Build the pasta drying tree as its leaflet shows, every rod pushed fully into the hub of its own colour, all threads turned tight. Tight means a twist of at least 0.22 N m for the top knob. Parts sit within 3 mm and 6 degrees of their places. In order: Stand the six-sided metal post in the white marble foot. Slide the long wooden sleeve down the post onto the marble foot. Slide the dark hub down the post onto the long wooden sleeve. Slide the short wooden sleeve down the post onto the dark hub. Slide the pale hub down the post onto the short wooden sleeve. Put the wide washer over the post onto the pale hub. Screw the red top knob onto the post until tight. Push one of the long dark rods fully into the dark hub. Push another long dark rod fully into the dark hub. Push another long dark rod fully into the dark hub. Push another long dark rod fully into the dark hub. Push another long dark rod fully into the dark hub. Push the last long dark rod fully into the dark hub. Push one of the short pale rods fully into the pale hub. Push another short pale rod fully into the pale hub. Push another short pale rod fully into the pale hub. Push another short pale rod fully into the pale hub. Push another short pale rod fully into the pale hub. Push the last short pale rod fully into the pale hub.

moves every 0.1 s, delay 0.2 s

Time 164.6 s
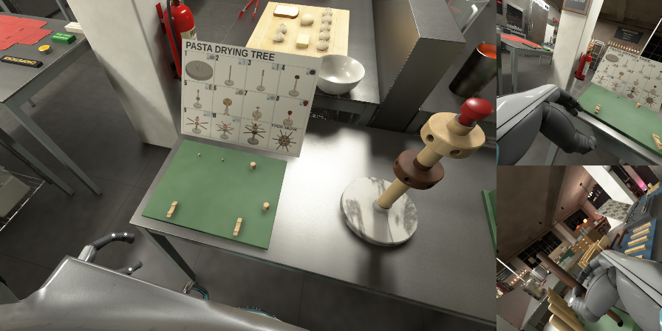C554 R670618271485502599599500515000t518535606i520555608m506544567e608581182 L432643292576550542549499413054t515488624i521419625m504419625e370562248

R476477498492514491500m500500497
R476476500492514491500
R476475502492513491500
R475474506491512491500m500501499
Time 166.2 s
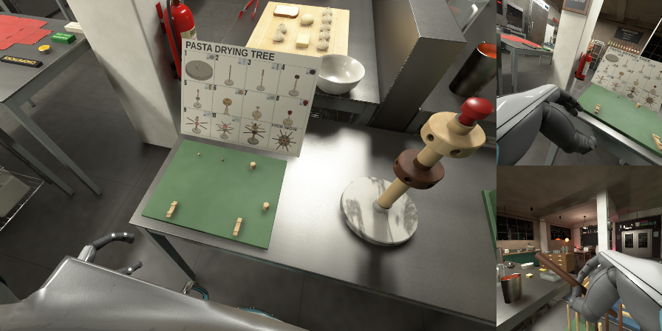C554 R636572310528561574593463496000t518535606i520555608m506545563e584607229 L432643292576550542549499413054t515488624i521419625m504419625e370562248

R485486550486497506500e511469562
R482489551485497506500e504466558
R481493551485497507500e497464553
R479497550486498507500e492464547
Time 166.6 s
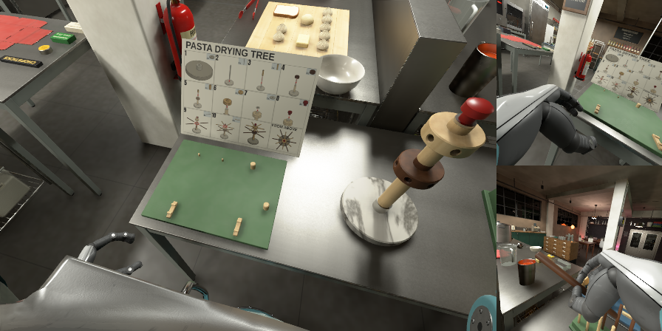C554 R629566331519578559595471508000t518535606i520555608m506545563e589594255 L432643292576550542549499413054t515488624i521419625m504419625e370562248

R476503548486499506500
R474510546486499505500
R471516543487499504500
R469523538488500502500
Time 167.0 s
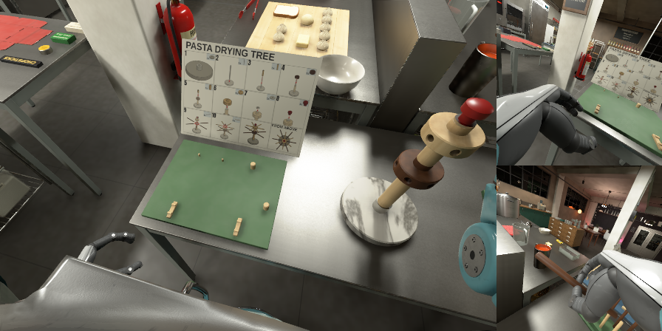C554 R619568351510591541597482515000t518535606i520555608m506545563e584579274 L432643292576550542549499413054t515488624i521419625m504419625e370562248

R467528532489501500500
R465533526490500499500t502507497i500492495
R463537520491499497500e484491509
R463540514492500496500e490493506
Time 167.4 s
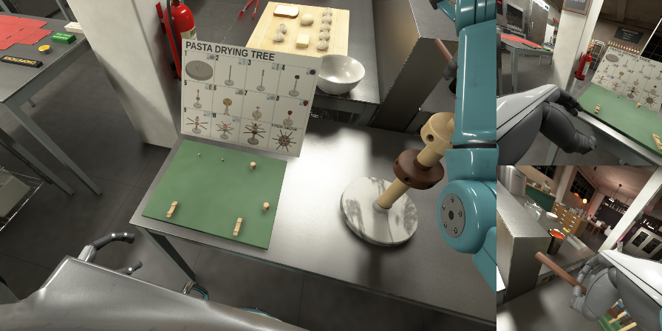C554 R605579364510597524598486517000t518535606i520555608m506545563e573570283 L432643292576550542549499413054t515488624i521419625m504419625e370562248

R465541509493500495500e489494505
R465541507494499494500e484493507
R465542506494499494500e478489508
R471535500494499495500e480492506
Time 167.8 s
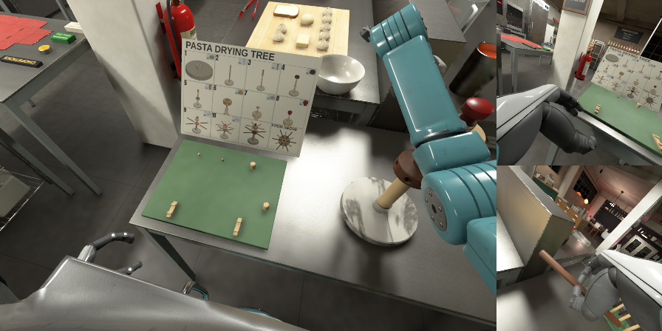C554 R589597368518598512596480519000t519535606i519555608m506545563e568566285 L432643292576550542549499413054t515488624i521419625m504419625e370562248

R482524491496500496500e494505498
R492514488498500498500e504512495
R498507493
hold
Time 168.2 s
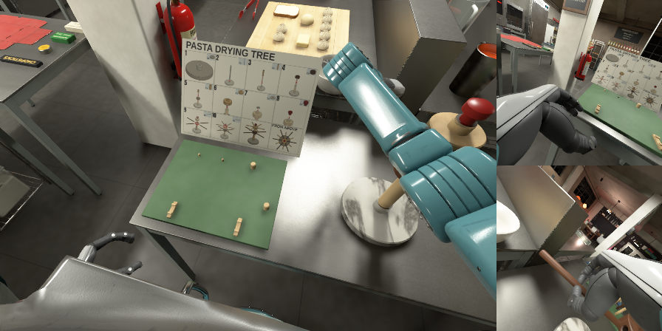C554 R581608366525597506594475521000t519535606i519555608m506545563e563567286 L432643292576550542549499413054t515488624i521419625m504419625e370562248

hold
hold
hold
hold
R500499501
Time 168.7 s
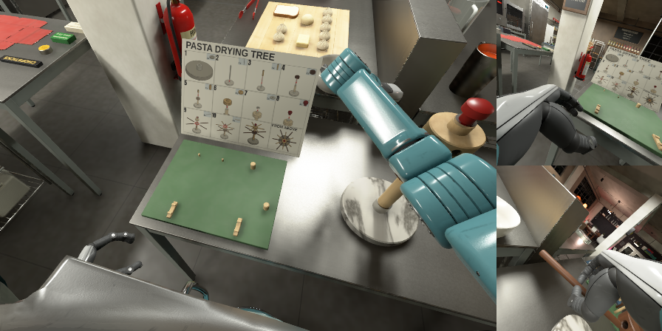C554 R581608365524597506595475521000t519535606i519555608m506545563e564567286 L432643292576550542549499413054t515488624i521419625m504419625e370562248

hold
hold
hold
R502500496500498500500
R504499492499496500500e520512492
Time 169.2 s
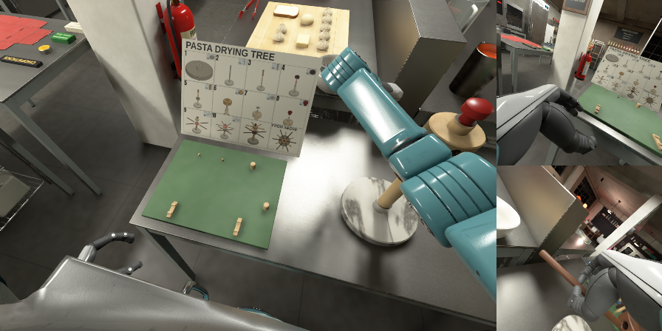C554 R581608366524597506595475521000t519535606i519555608m506545563e564567286 L432643292576550542549499413054t515488624i521419625m504419625e370562248

R505500487499496500500e524512491
R504500485e521511490
R504500485
R503500485
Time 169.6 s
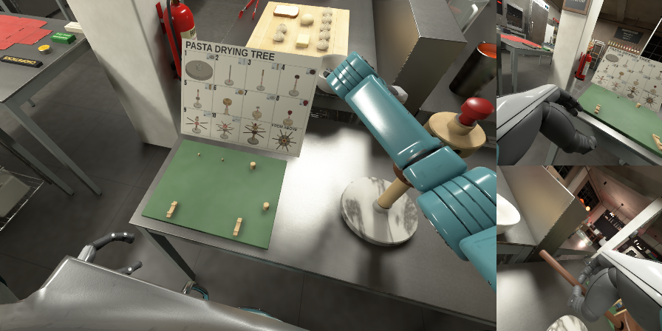C554 R582608361524597507593475526000t519535606i519555608m506545563e572572282 L432643292576550542549499413054t515488624i521419625m504419625e370562248

R503500485
R503500487
R502500493
R501500498
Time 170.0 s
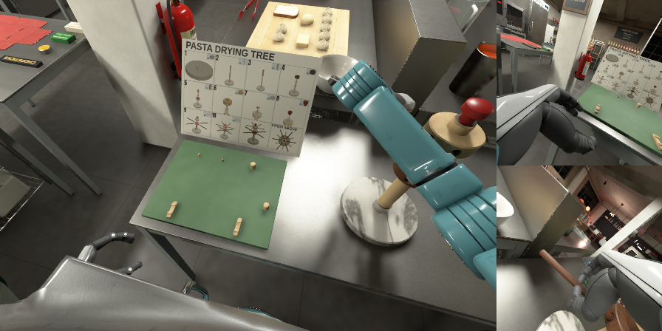C554 R584608355524597507593475526000t519535606i519555608m506545563e578577278 L432643292576550542549499413054t515488624i521419625m504419625e370562248

hold
Rt500507498
hold
hold
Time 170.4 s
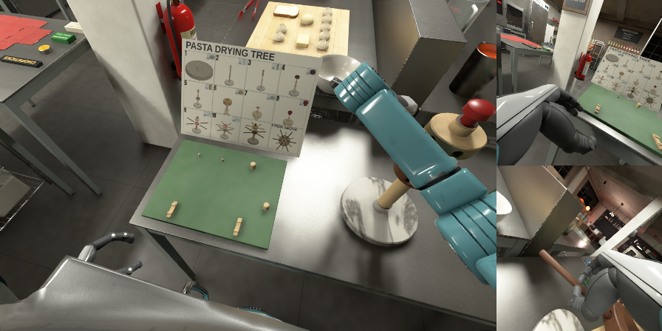C554 R584608354524597507593475525000t519535606i519555608m506545563e578577277 L432643292576550542549499413054t515488624i521419625m504419625e370562248

Rt500505498i501495497
Rt500501499i500499499
Rt500499500i500501500
Rt500498500i500501500
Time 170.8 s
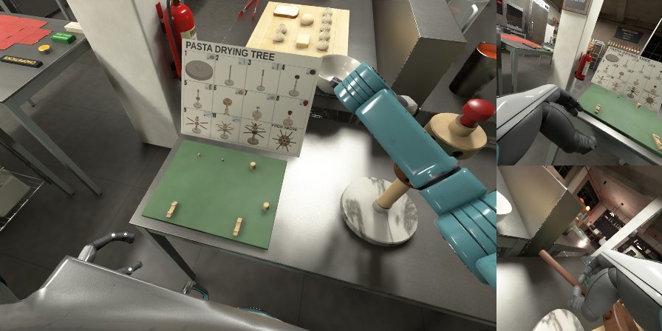C554 R584608354524597507593475525001t519534607i519556608m506545563e578577277 L432643292576550542549499413054t515488624i521419625m504419625e370562248

Rt500498500i500502499
Rt500497500i500502500
Rt500494501i499508500m500499504
Rt499494500i499509500m500499506
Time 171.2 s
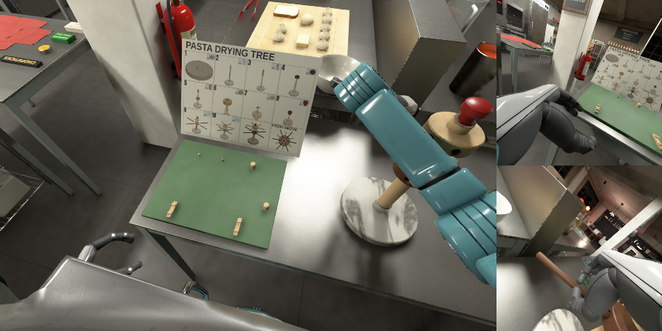C554 R584608354524597507593475525004t519532607i518558608m506545563e578577278 L432643292576550542549499413054t515488624i521419625m504419625e370562248

Rt499497500m500500506
Rm500500506
R500497500m500500506
R497488499
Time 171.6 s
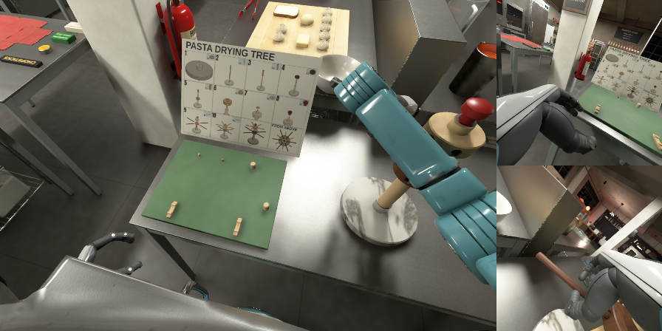C554 R584608354524597507593475525013t518526607i517567608m506544570e578577277 L432643292576550542549499413054t515488624i521419625m504419625e370562248

R498478500
R505470504502499501500
R514465508505499501500
R524462512508500502500
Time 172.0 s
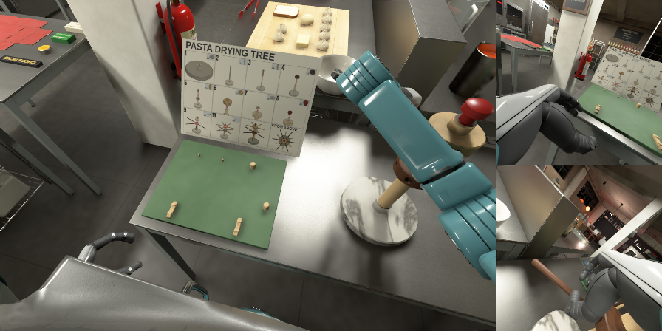C554 R584599355523597508593475526013t518527607i517567608m506544574e579574279 L432643292576550542549499413054t515488624i521419625m504419625e371562248

R530461515509500502500
R532461515510499502500e520481501
R534461512511499503500
R536462508512500503500
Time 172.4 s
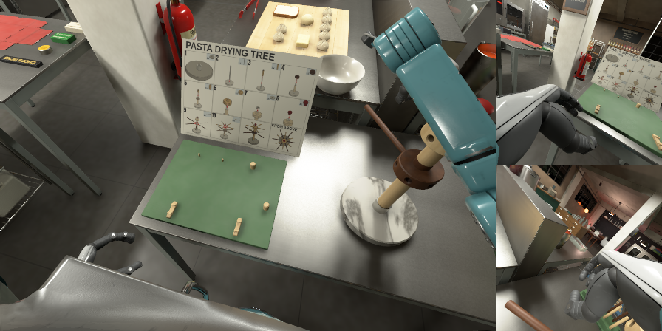C554 R596583361520596520594475523013t518527607i517567608m506544574e586567280 L432643292576550542549499413054t515488624i521419625m504419625e370562248

R538465502514500504500
R538472491516500505500
R536482478517501506500
R531496465516502507500
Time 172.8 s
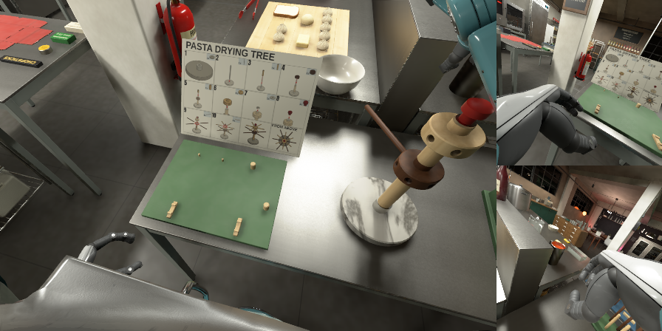C554 R611568362514591540596477519013t518527607i517567608m506544574e597564275 L432643292576550542549499413054t515488624i521419625m504419625e371562248

R524508457515502508500e531528451
R517517453513501507500
R513523452511501507500
R509527453509501507500
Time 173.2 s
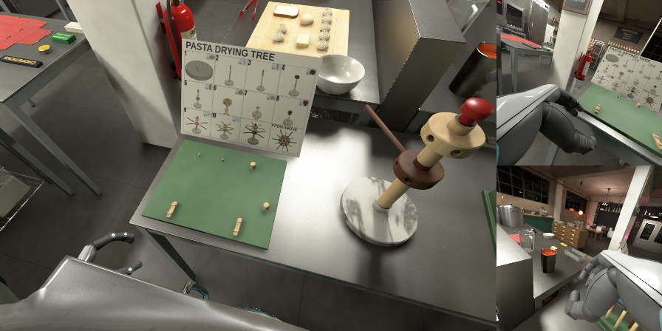C554 R622569346506581559598484512013t518527607i517567608m506544574e610576255 L432643292576550542549499413054t515488624i521419625m504419625e370562248

R507529454508501506500
R506530454507500505500
R506531455507500505500e504511432
R505532456507500505500
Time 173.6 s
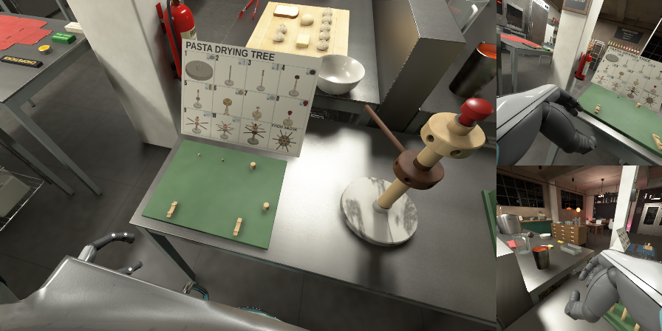C554 R625581326500572569599491510013t518527607i517567608m506544574e614586228 L432643292576550542549499413054t515488624i521419625m504419625e370562248

R505533457507500505500
R505533457507500505500
R506534457506500505500
R507535457506499504500
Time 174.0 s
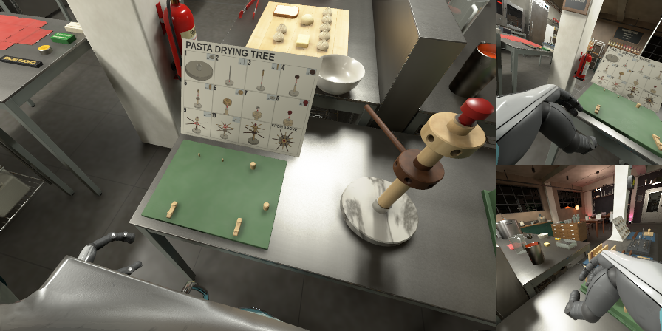C554 R628594308494564577600498509013t518527607i517567608m506544574e610588199 L432643292576550542549499413054t515488624i521419625m504419625e370562248

R509535458507499504500
R510535458508499504500e467493452
R512535459508499504500
R515535460509499504500
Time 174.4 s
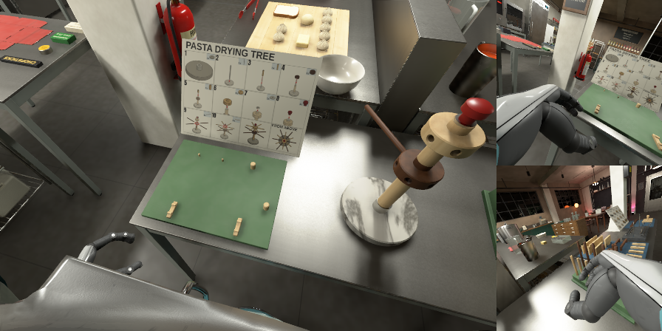C554 R631608290489555583599503511013t518527607i517567608m506544574e596587176 L432643292576550542549499413054t515488624i521419625m504419625e370562248

R519535462510499504500
R523534464511498503500
R529531468513498502500
R537527474515498502500
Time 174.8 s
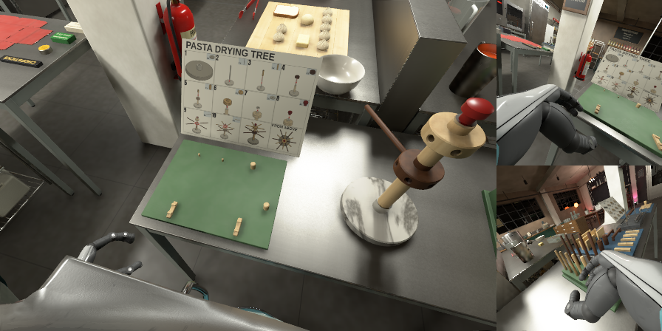C554 R639622273485541590599506514013t518527607i517567608m506544574e589583166 L432643292576550542549499413054t515488624i521419625m504419625e370562249

R544521483516498501500
R549512493516499501500
R551504502515500500500e528512541
R550499508513500499500
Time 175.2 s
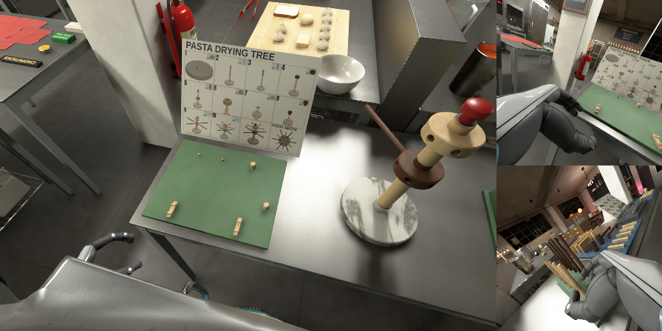C554 R657631266481519596598505518013t518527607i517567608m506544574e598584174 L432643292576550542549499413054t515488624i521419625m504419625e370562249

R545498511512501499500
R531497517508501499500
R516498522504501500500
R506499516
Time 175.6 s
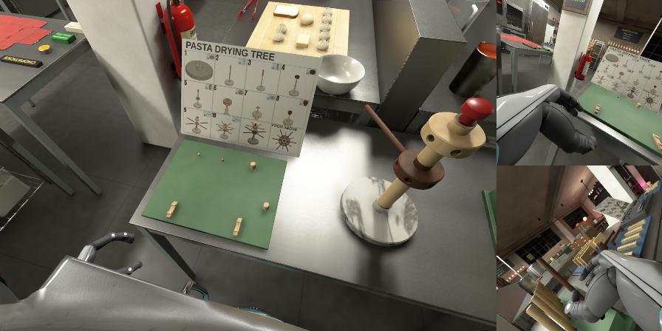C554 R675629271481502598598500519013t518527607i517567608m506544574e608589195 L432643292576550542549499413054t515488624i521419625m504419625e370562248

hold
hold
hold
hold
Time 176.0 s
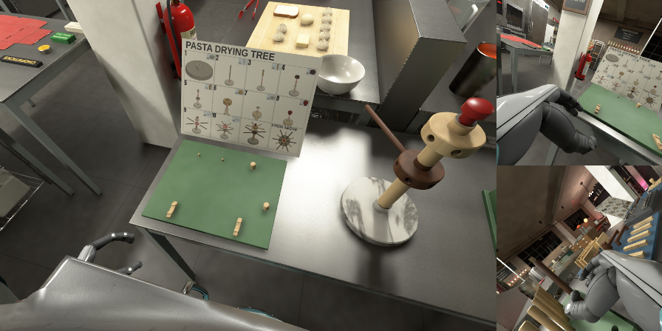C554 R677628275482501598598500518013t518527607i517567608m506544574e609589199 L432643292576550542549499413054t515488624i521419625m504419625e370562249

hold
R500501500
hold
hold
hold
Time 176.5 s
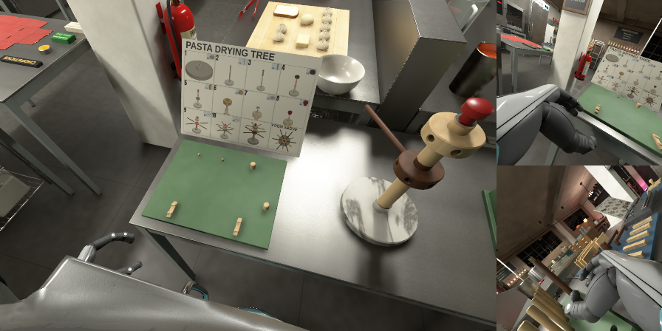C554 R677629275482501598598500518013t518527607i517567608m506544574e609589199 L432643292576550542549499413054t515488624i521419625m504419625e370562248

R498501508501500499500
R496501517502500499500
R496500519
R497500515
R499500508
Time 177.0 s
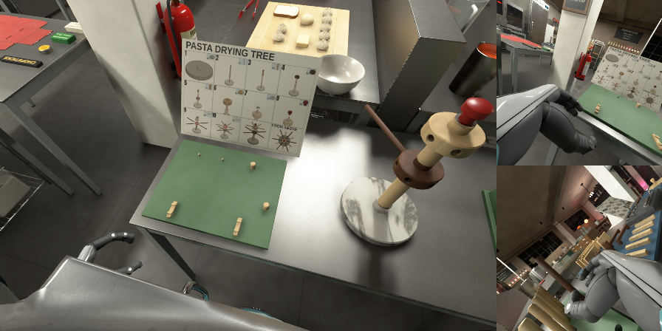C554 R676629279482499598598499518013t518527607i517567608m506544574e609591203 L432643292576550542549499413054t515488624i521419625m504419625e370562248

hold
R500500501
hold
hold
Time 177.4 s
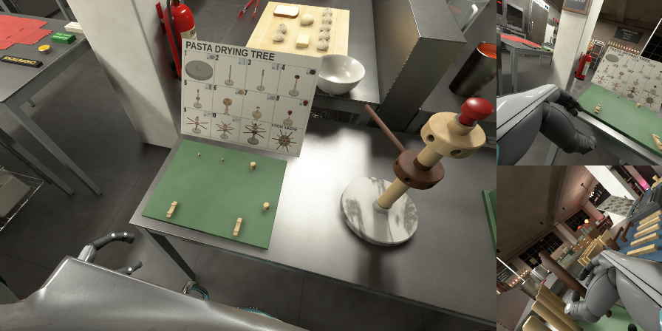C554 R675629283482499598598499518013t518527607i517567608m506544574e609591204 L432643292576550542549499413054t515488624i521419625m504419625e370562248

hold
Rt500506500i501495500
hold
Ri500495500
Ri500495500
Ri500495500
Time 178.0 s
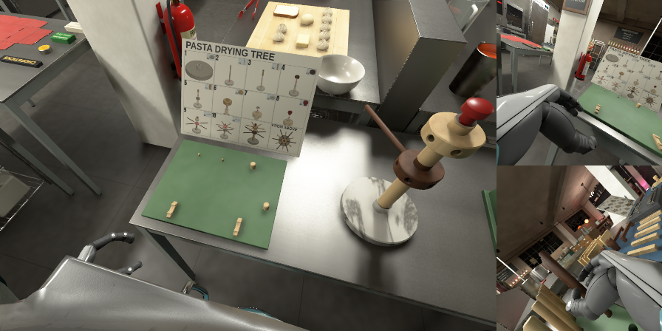C554 R675629283482499598598499518006t518532607i518562608m506544574e609591204 L432643292576550542549499413054t515488624i521419625m504419625e370562248

Rt500501500i501495500
Rt500503500i501495500
Rt500500499i500499499
Rt500502498i500497498m500500499
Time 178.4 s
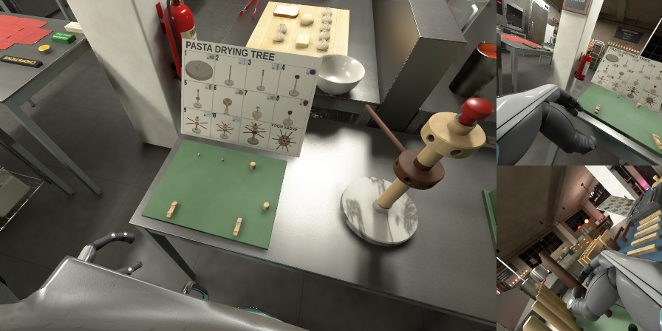C554 R675629283482499598598499518002t518533607i519557609m506544574e609591204 L432643292576550542549499413054t515488624i521419625m504419625e370562248

Rt501505496i501495496m500500497
Rt501507496i501493496
Rm500500497
R500495500t500507498i501493497m500500497
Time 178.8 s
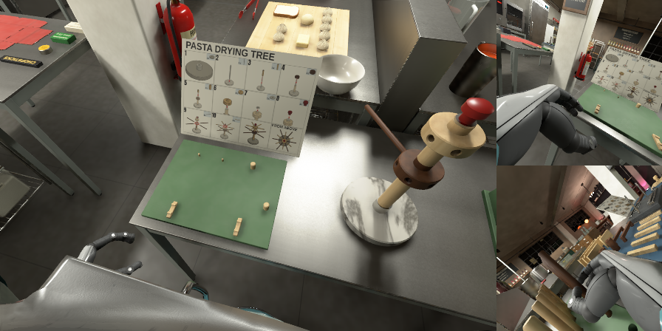C554 R675629283482499598598499518001t518534605i519556607m506544572e609591204 L432643292576550542549499413054t515488624i521419625m504419625e370562248

R500486500m500500497
R499478499i501493497m500500497
R499473499t501507497m500500497
R492470495500501499500
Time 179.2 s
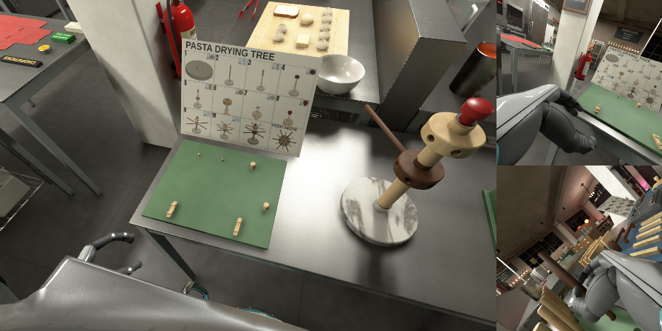C554 R675624283482499598598499518000t518535606i519556608m507544568e609589198 L432643292576550542549499413054t515488624i521419625m504419625e370562248

R481467487499503497500m500500497
R471466480498504496500
R465465478498504495500
R463466480498503494500m500501498
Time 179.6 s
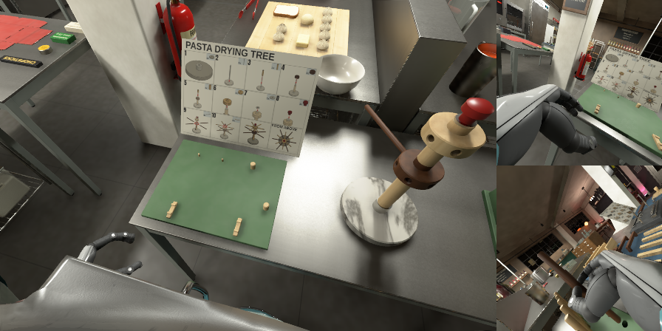C554 R668610278486502599599496514000t518535606i519556608m507544564e603586181 L432643292576550542549499413054t515488624i521419625m504419625e370562248

R461467482498502493500
R457471485498500492500
R453476490499499491500
R451482496499496491500
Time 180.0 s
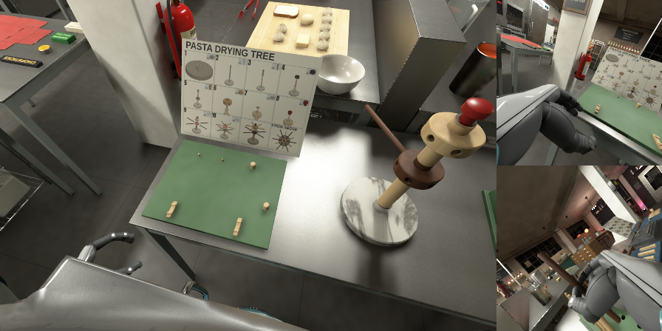C554 R651597269491508599599487511001t518535606i519556608m507545563e586585166 L432643292576550542549499413054t515488624i521419625m504419625e370562248

R449488501498494490500
R448494507497492489500
R449499511496491489500
R451504516495490489500
